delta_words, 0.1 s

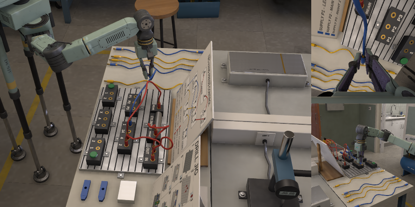R -50 1078 1354, 4 100 -8, -96 2 -26, 12. Base. Camera 1199, -1 68 73, 100 2 0

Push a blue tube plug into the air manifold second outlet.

R left 36 up 4 near 17 tipnear 9 ccw 16 tipright 3 close 12 B500500500
